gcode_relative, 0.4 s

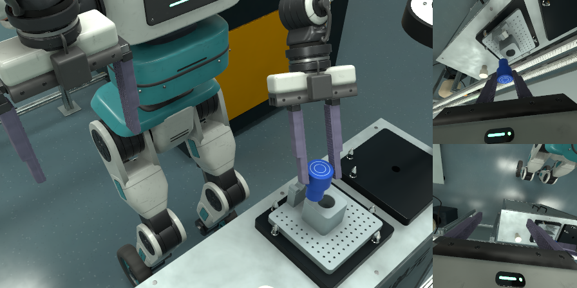R 386 -347 306, 0 0 -100, 0 100 0, 128. L 548 -47 176, 51 -27 -82, 46 89 0, 43. Camera 818 -466 707, -57 44 -70, 63 78 -2

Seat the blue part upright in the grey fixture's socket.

T2 G91 G1 X7.3 Y22.5 Z-13.3 A0.0 B0.0 C0.0 S32.9
